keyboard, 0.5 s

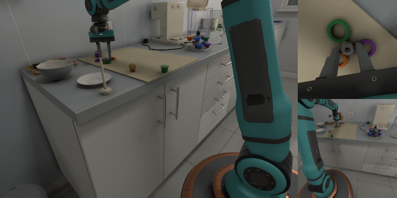R -222 204 837, 0 100 0, -99 0 -13, 33. Camera 1085, -1 47 88, 100 3 0

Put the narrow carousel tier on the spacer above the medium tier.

> f1 x12
